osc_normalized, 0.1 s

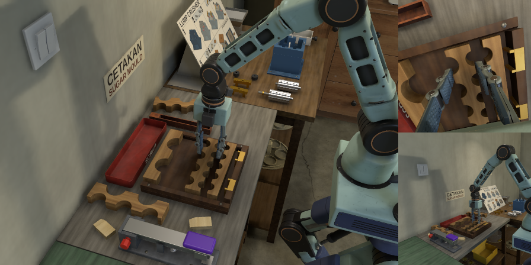R 467 8 48, 1 0 -100, -100 1 -1, 48. Base. Camera 250 875 881, 21 -73 -65, -95 -30 3

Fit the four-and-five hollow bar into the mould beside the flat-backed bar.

[0.000, 0.000, 0.000, 0.000, 0.000, 0.000, 0.15, 0.000, 0.000, 0.000]
